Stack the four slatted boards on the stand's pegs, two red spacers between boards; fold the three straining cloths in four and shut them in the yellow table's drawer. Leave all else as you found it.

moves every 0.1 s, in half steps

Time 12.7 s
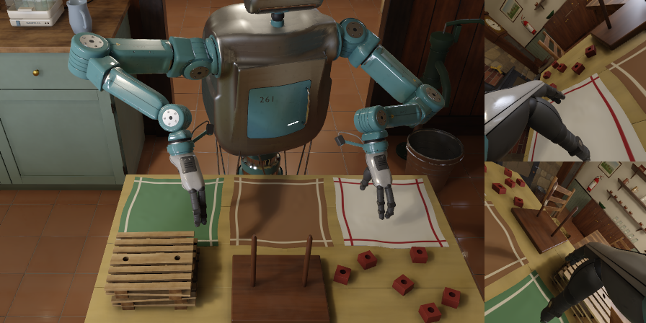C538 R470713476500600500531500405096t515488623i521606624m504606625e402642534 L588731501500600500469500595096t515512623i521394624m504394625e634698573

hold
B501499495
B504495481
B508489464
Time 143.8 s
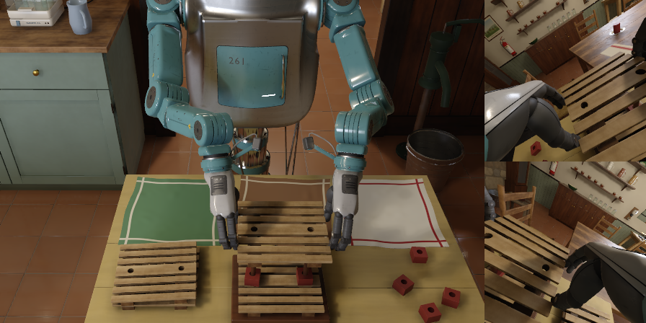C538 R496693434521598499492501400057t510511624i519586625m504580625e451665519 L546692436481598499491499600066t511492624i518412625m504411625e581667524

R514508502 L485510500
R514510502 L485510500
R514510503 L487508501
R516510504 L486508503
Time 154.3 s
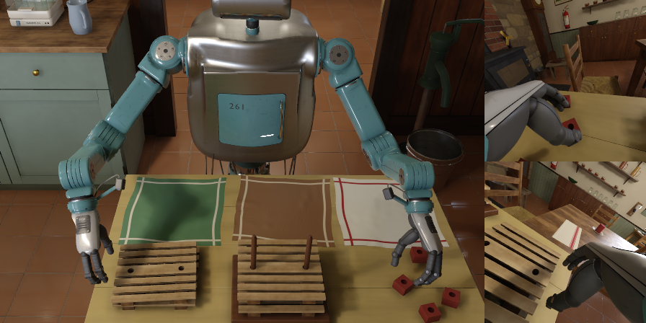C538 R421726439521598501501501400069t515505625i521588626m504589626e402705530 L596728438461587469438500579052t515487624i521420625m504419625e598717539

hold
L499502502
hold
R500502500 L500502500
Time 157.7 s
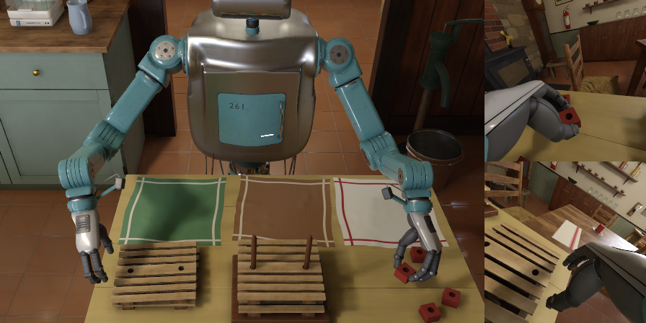C538 R420726439521598501501500400069t515505625i521588626m504589626e403704530 L595726439461587469438500579029t515476624i521432626m504432625e598717539

L468424498500516500500
L450426496500522500500
L437430496500528500500
L426434495500532500500
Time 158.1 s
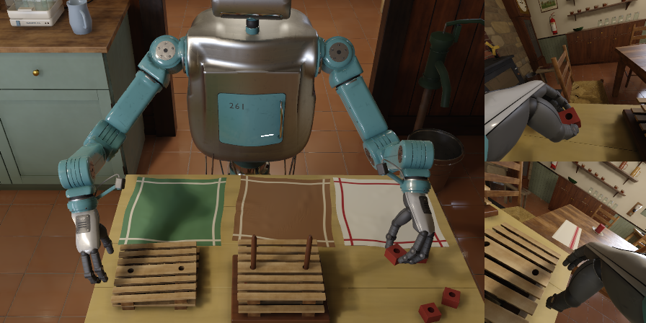C538 R420726439521598501501500400069t515505625i521588626m504589626e403704530 L585709438457587476452500588029t515476624i521432626m504432625e598710531

L422438496502534501500
L422444496501532503500
L426448495499532502500
L426450495500534500500
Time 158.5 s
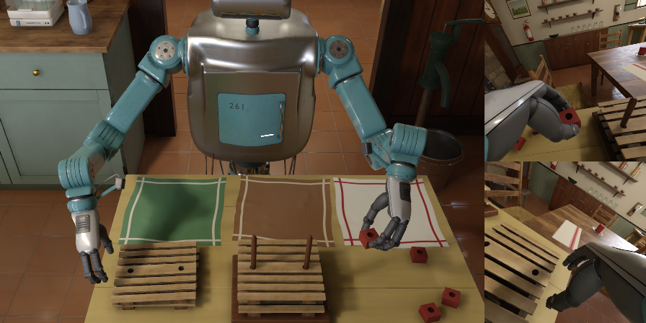C538 R420726439521598501501500400069t515505625i521588626m504589626e403704530 L570698438452587486471500596029t515476624i521432626m504432625e593703522

L422454494500534500500
L418460494499530502500
L415468495500524500500
L415478495500514500500
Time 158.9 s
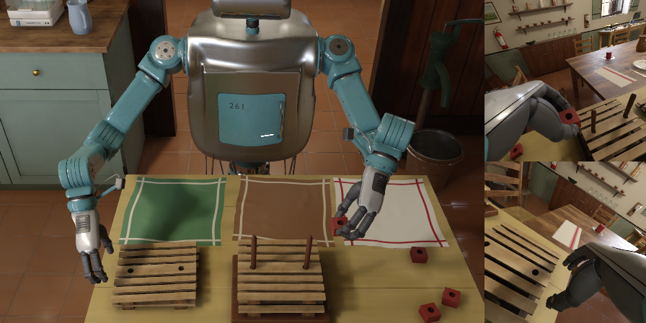C538 R421726439521598501501500400069t515505625i521588626m504589626e403704530 L550688437450587499497500600029t515476624i521432626m504432625e586695514

L414488495
L411492496e465490485
L411494496e484480487
L411496496e493472486
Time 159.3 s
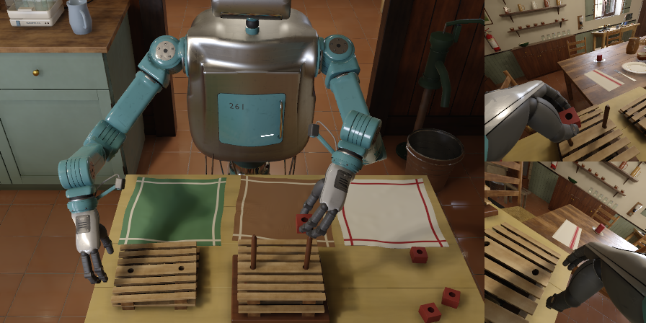C538 R420726439521598501501501400069t515505625i521588626m504589626e403704530 L533686437450587500499499600029t515476624i521432626m504432625e579692511

L412500494e491466485
L414506493e482472486
L421510493e466484488
L438510494e464494494
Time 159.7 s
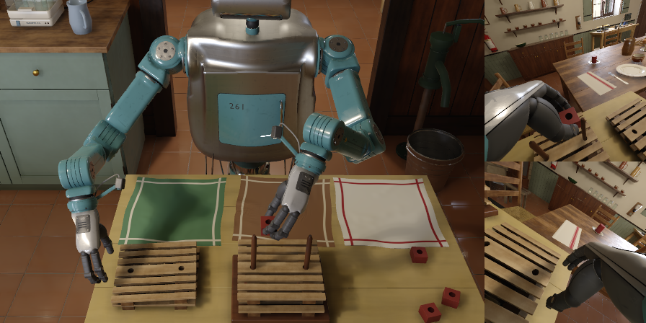C538 R421726439521598501501501400069t515505625i521588626m504589626e402705530 L512687435450587500499499600029t515476624i521432626m504432625e574686508

L459508494
L481504499
L494502500
hold
